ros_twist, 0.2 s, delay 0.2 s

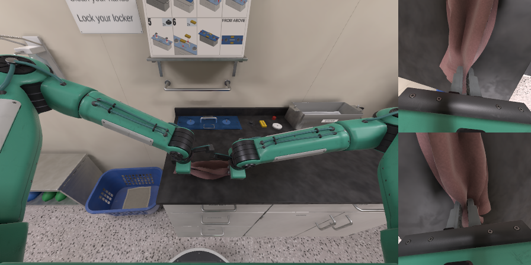R 471 -139 20, 33 1 -94, 94 0 33, 12. L 460 54 54, 24 0 -97, -97 0 -24, 8. Base. Head 0 41. Camera 139 0 536, 75 0 -66, 0 -100 0

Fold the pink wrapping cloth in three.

right_twist: {linear: {x: 0.004, y: 0.000, z: 0.002}, angular: {x: 0.00, y: 0.00, z: -0.02}}
right_gripper: {position: 0.009}
left_twist: {linear: {x: 0.000, y: 0.000, z: 0.000}, angular: {x: 0.00, y: 0.00, z: 0.00}}
left_gripper: {position: 0.006}
cmd_vel: {linear: {x: 0.000, y: 0.000}, angular: {z: 0.00}}
head: {pan: 0.00, tilt: 0.00}
